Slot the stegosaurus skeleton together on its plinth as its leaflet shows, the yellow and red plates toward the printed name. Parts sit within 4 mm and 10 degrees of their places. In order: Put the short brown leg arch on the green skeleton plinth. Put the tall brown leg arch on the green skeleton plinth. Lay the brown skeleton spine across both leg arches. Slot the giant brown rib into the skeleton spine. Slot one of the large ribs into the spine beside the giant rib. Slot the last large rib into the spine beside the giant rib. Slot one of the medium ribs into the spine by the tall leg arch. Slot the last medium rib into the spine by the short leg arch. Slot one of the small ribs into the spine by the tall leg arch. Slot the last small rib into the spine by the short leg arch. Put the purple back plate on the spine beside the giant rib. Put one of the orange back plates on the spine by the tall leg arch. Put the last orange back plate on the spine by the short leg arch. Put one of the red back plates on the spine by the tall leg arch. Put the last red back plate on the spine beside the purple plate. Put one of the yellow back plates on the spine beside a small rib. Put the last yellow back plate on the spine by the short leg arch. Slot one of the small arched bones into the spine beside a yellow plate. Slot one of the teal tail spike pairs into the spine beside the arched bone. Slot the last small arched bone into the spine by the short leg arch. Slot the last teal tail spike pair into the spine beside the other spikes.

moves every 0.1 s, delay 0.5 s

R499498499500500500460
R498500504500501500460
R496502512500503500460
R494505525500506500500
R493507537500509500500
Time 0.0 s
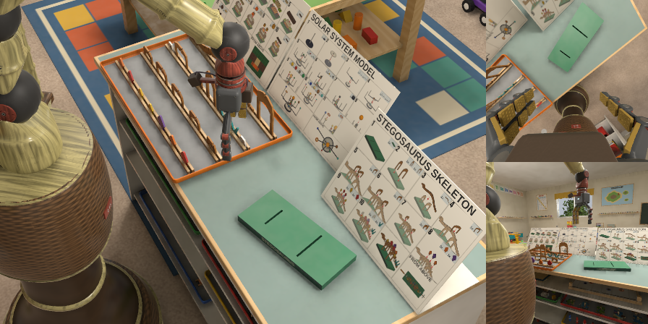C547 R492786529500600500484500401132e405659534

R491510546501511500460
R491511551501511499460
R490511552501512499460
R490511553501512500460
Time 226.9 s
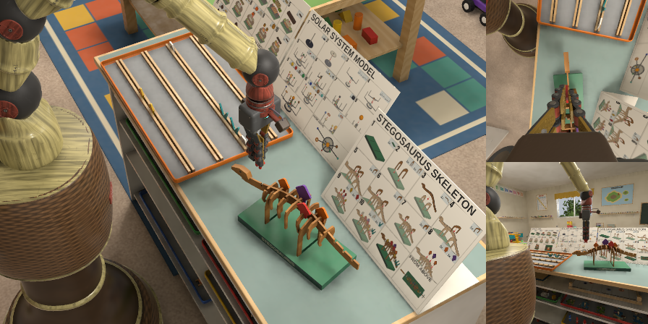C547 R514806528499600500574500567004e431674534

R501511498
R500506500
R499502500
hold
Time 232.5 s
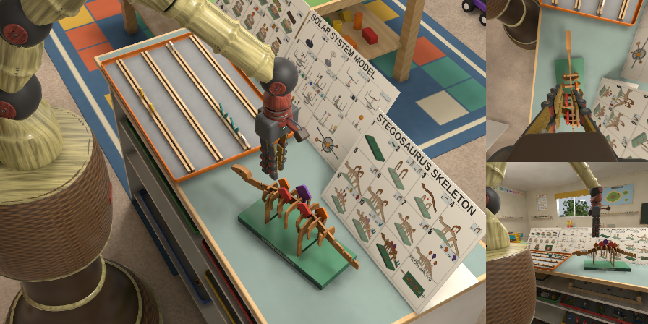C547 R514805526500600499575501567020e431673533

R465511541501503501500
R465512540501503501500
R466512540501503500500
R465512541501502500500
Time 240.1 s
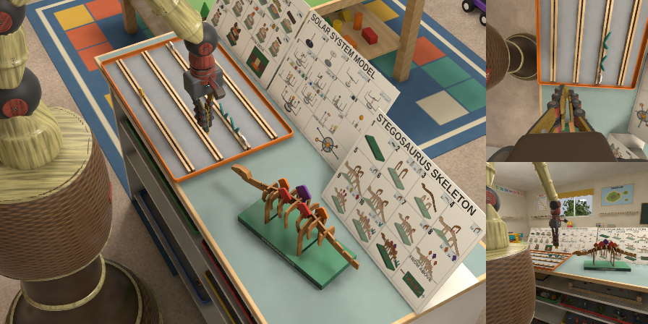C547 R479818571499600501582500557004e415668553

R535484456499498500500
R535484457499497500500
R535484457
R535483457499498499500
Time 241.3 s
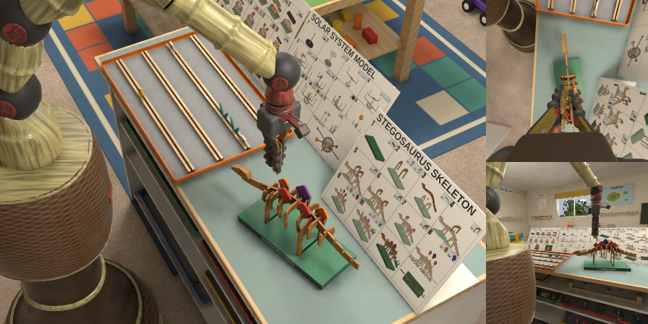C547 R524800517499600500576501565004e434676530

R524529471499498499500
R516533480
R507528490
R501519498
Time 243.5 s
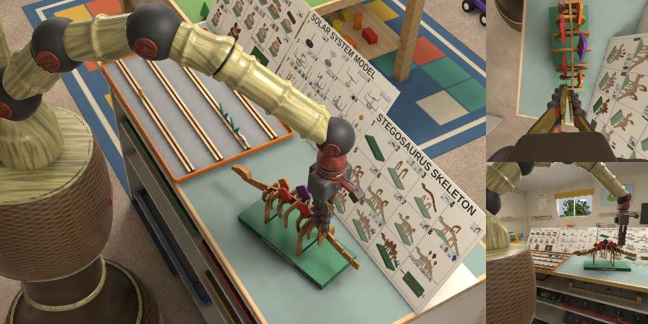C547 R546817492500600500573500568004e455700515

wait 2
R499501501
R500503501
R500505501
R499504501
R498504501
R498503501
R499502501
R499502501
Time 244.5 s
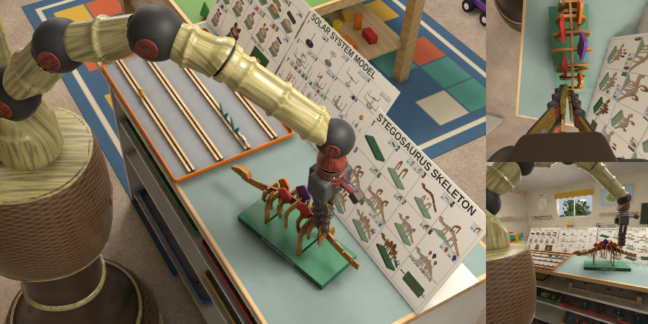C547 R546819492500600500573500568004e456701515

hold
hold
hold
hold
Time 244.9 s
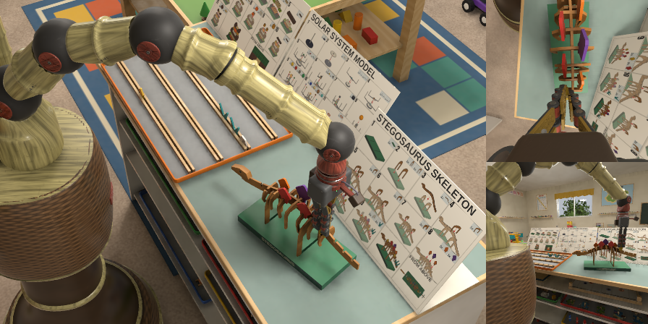C547 R546821492500600500573500568004e456702515

hold
hold
hold
hold
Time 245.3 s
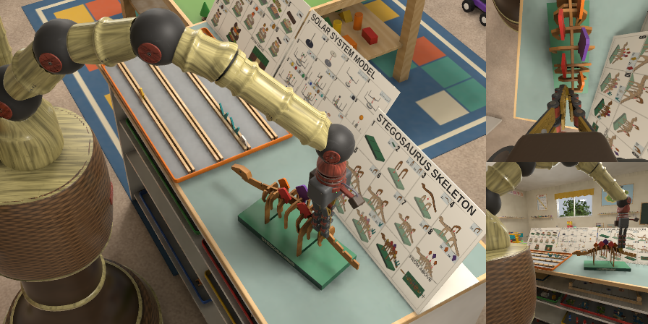C547 R546822492500600500573500568004e457702515

hold
R499500500
R499501500
R499501501
R498500501499500500510
R498499501499500500507
hold
R499498501
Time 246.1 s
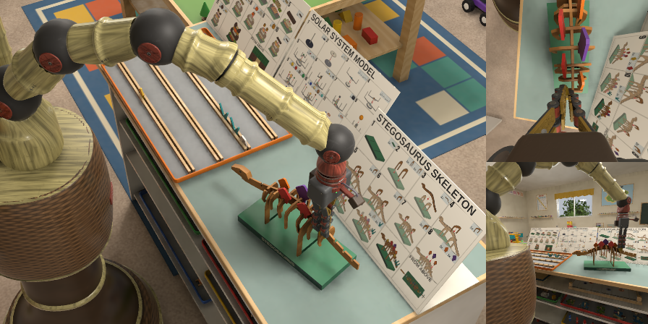C547 R546822491500600500573500568004e457703515

hold
hold
hold
hold
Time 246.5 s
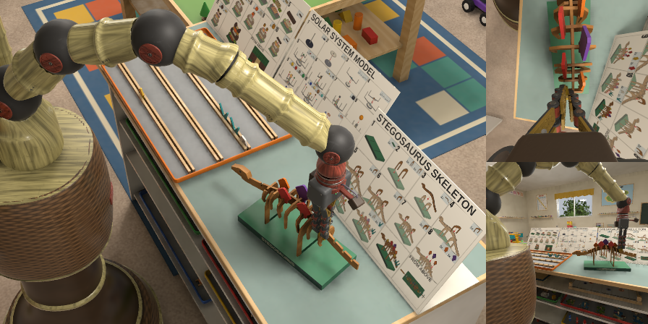C547 R546823492500600499573501568004e457703515

R499490501
R499480501
R498466502
R495460506500500500507
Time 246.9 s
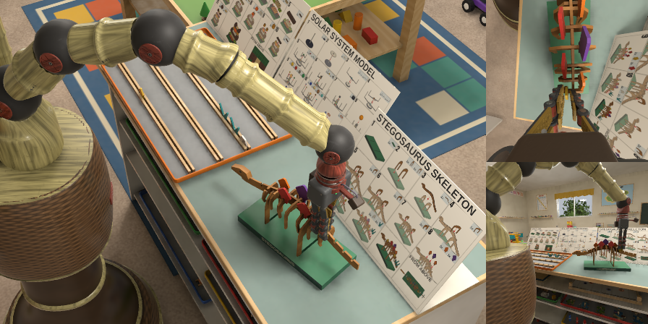C547 R546823492500600499573501568013e457703515

R488462514
R480470524500501500500
R473479534
R467486541500502501500
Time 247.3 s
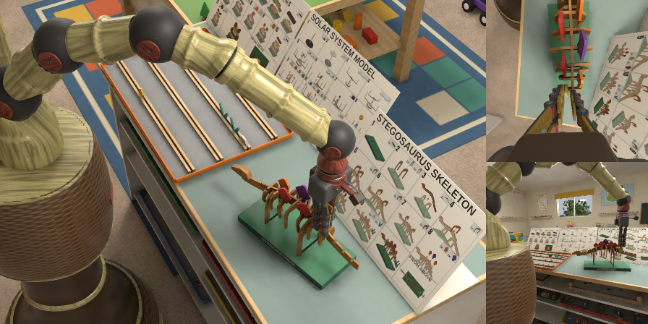C547 R546816492500600499573501568013e455699516

R465494544501502501500
R465499544501502501500
R465504543500502500500
R464508543500502500500
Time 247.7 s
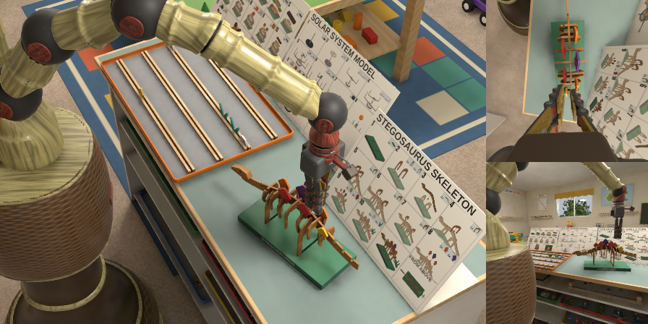C547 R539804501501600499574500568015e446687521

R464509543501502501500
R465509543501502501500
R466509542501502501500
R465510542501502500500
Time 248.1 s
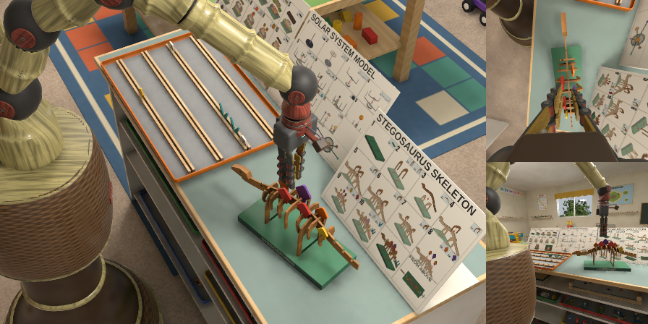C547 R522804521501600499576500565020e436678530

R465510542501502500500
R464509542501502500500
R465509542501502501500
R465510542501502501500
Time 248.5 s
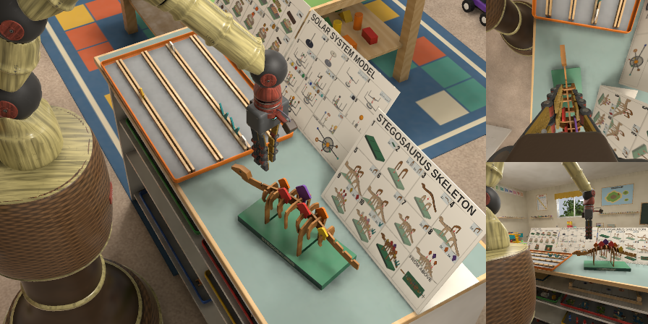C547 R507809539500600499578500563020e428673538

R465510542501502501500
R465509541501502500500
R466509541501502500500
R465510542501502500500
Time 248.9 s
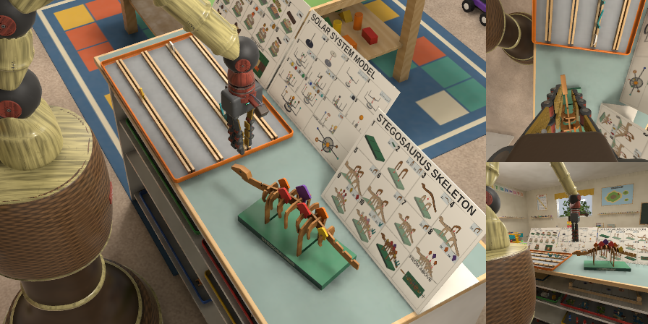C547 R493814557500600499580500560020e421670546

R465510542501502501500
R465510542501502501500
R466509542
R466509542502502500500
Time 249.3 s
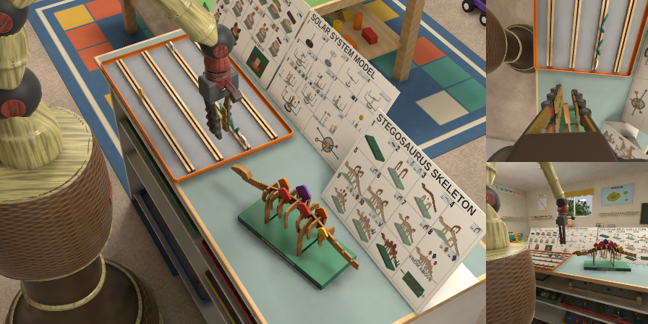C547 R480818573501600499581500558020e415669554

R465510542
R465510542501502500500
R465509542501502501500
R466509542501502501500
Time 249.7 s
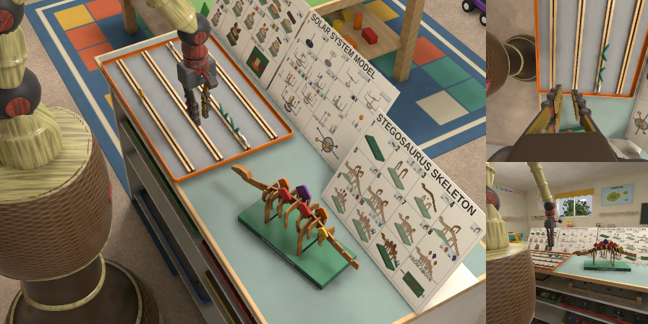C547 R464823593501600499583500556020e411669562

R466510542502502501500
R465510542502502500500
R465510542501502500500
R465510543501502501500
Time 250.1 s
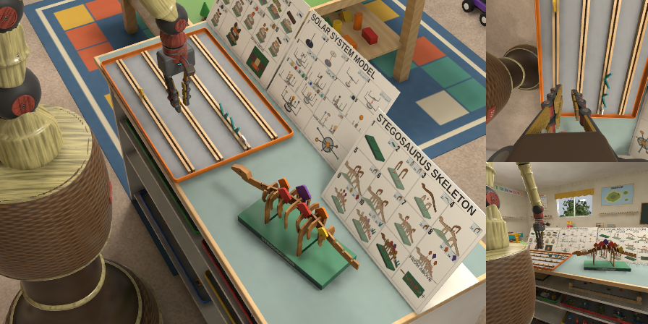C547 R449828611501600499585500553020e407671572

R466510543501502501500
R467510542502502501500
R471513535502502501500
R478517527
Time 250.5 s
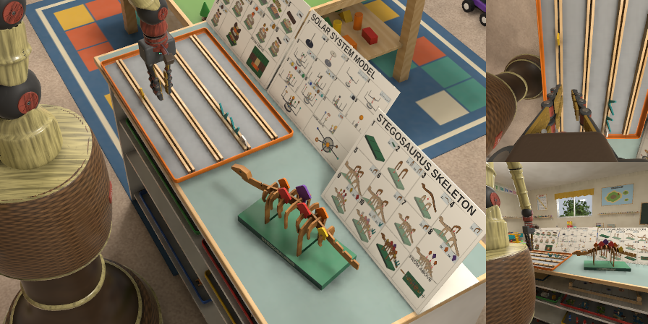C547 R434833629501600499586500551020e402674584

R487517516501501500500
R494515507
R498510502
R499506500
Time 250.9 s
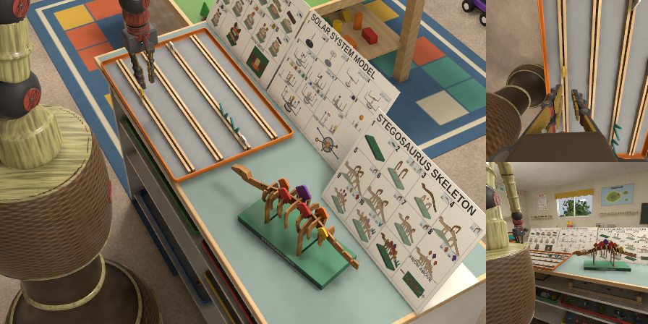C547 R421839645501600499588500548020e396680595

hold
R499500499
hold
hold
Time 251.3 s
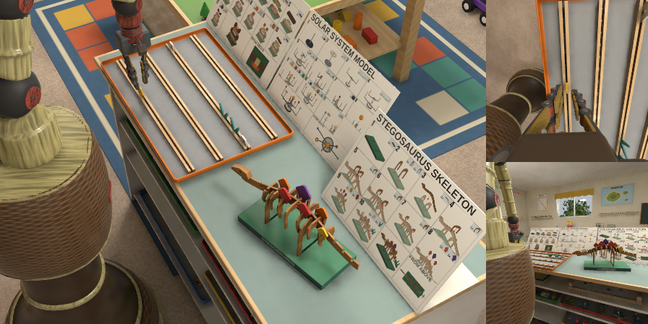C547 R419845648501600500588500548020e396685601

hold
R500498499
R500498498
R500498497
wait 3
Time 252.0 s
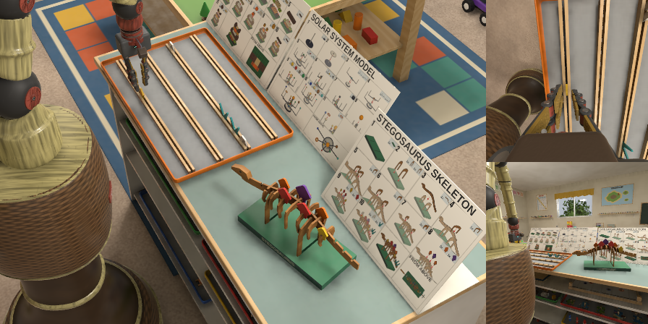C547 R419846648501600500588500548020e397685602

hold
hold
hold
hold
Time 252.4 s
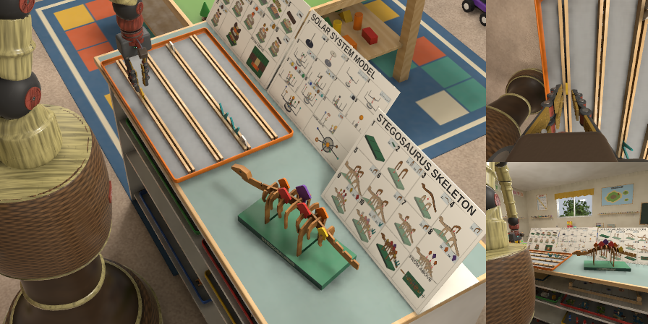C547 R419845648501600500588500548020e397685601

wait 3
R499502499
R499506498
R499510498
R499512500
R499511500
R499508499
hold
hold
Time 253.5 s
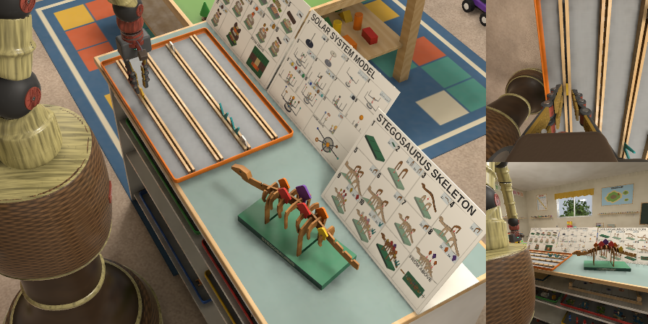C547 R419848647500600500588500548020e397687603

hold
R499499499501501500480
hold
R499498499500500500500
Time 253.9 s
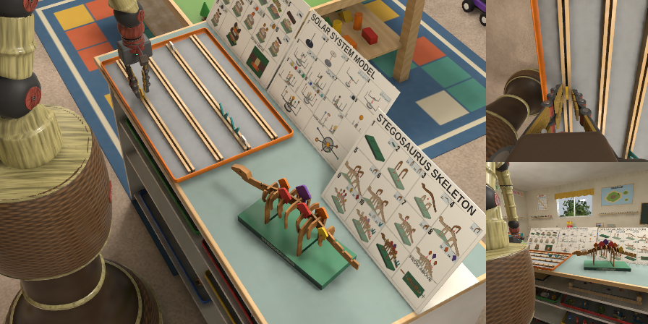C547 R419852648500600500588500548020e398690605

hold
hold
hold
hold
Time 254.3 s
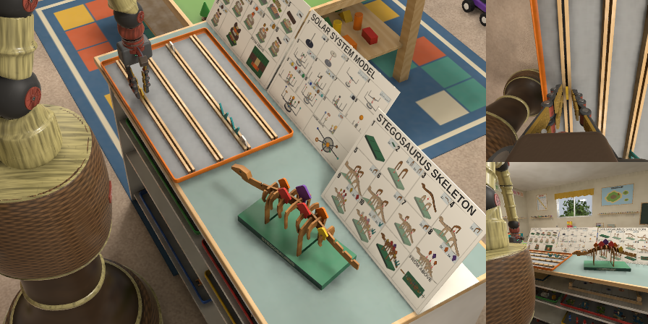C547 R419853648500600501588499547020e398690605

hold
hold
hold
hold
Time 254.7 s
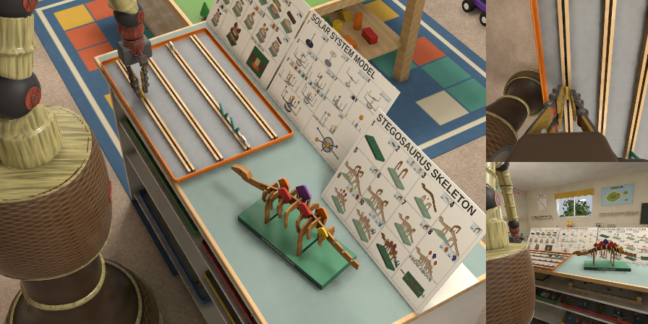C547 R419852648500600500588499547005e398690605

hold
R500491499
R500482498
R503472495
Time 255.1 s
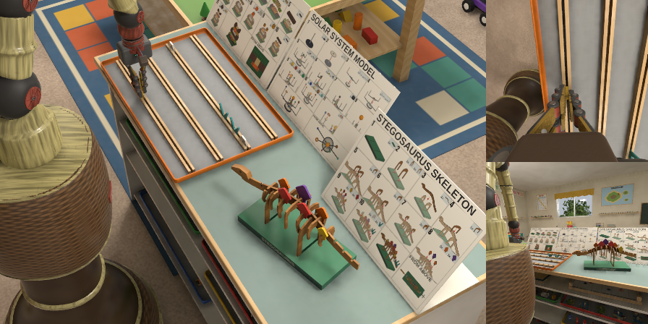C547 R419852648500600500588499547004e398690605

R507468490500499500500
R515473479
R523481468499498501500
R529487460499498501500
R531488458499498500500
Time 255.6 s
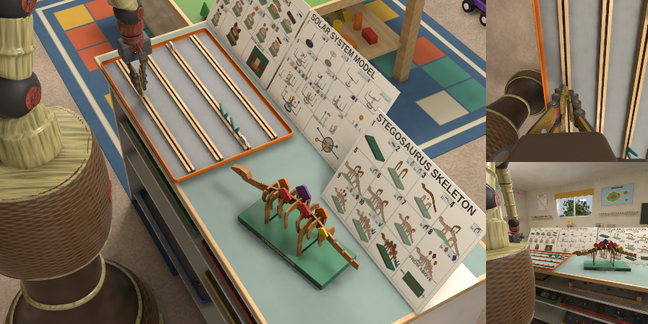C547 R420844646501600501588499548004e397685601

R531488457499497499500
R531488457499497499500
R532488457499498499500
R532488457499498499500
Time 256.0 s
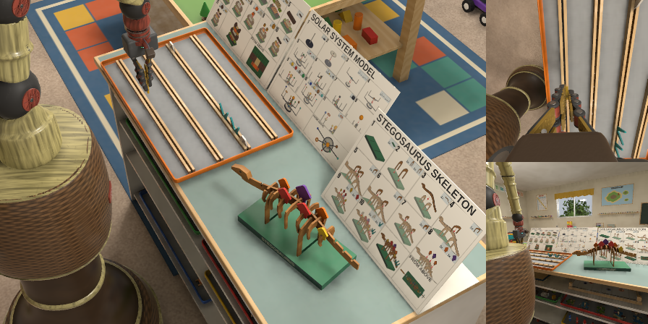C547 R428838635499600501587500550004e400678590

R532488456499497499500
R532488456499497499500
R532488456499497499500
R532488457
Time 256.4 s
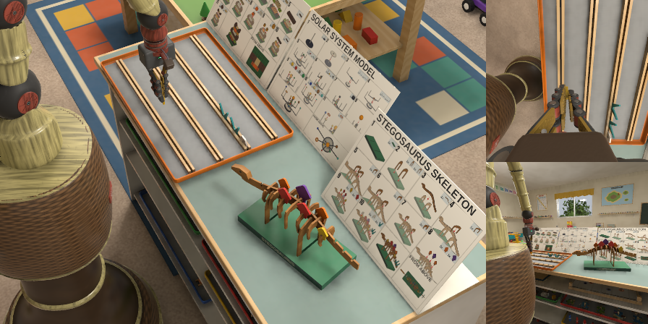C547 R444833616499600501585500553004e406674579

R532488457499498499500
R532488457498497500500
R532488457498497500500
R532488457499497499500
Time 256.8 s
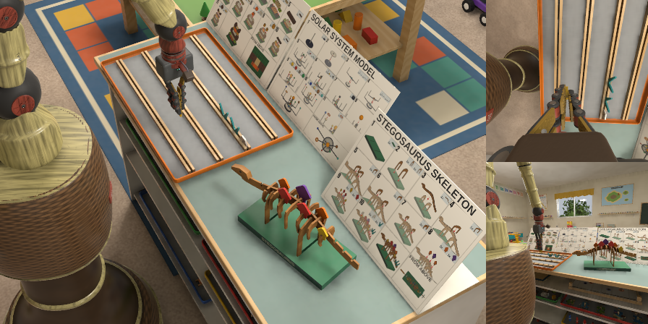C547 R458828597500600501582500557004e410671568

R533488456499497499500
R532488456
R532489457499498499500
R533489457499497499500
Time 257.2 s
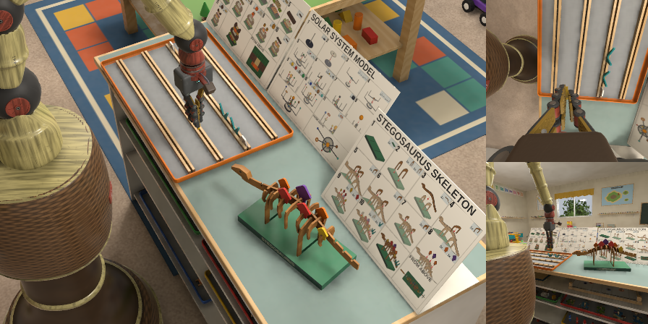C547 R470824582499600501580500559004e414670558

R533488456499497500500
R532488456499497500500
R532488456499497499500
R532489456
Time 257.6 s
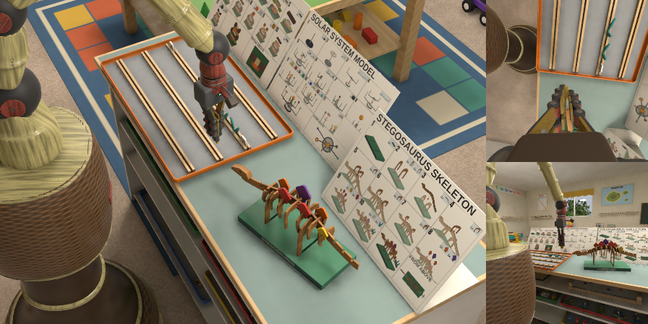C547 R485819562500600501578500563004e419670550

R532489457499498499500
R530490459499497500500
R524497466
R518504475499499499500
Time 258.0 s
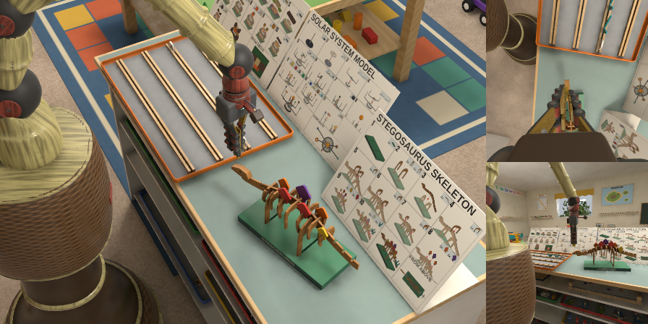C547 R497815547499600501575500566004e424672542

R510510486499499499500
R504511494
R500510498
R500506499
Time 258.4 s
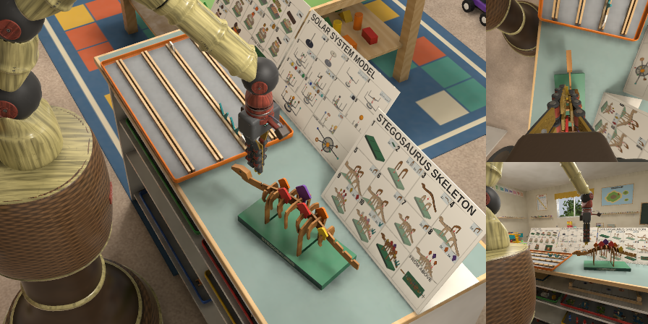C547 R510812530499600500573500568004e431675534

hold
hold
hold
hold
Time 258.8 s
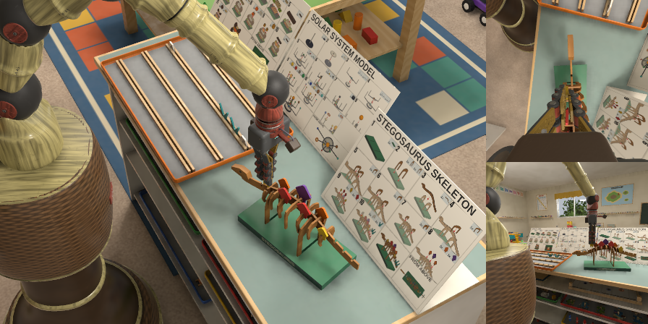C547 R513817526500600500573500569004e435679533

hold
R499499501
hold
hold
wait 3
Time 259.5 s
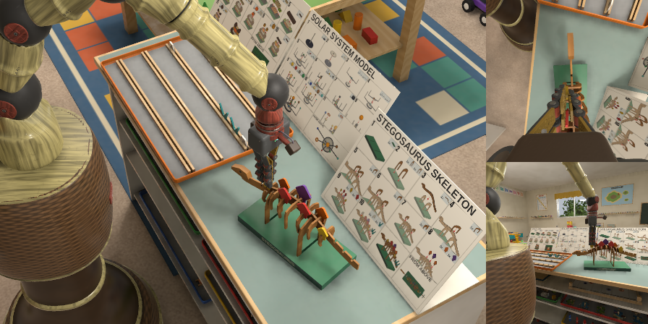C547 R513818526500600500573500569004e435679533

hold
R498500500
R498502499
R498505499
R499505500
R499505500
R499503500
R498503500
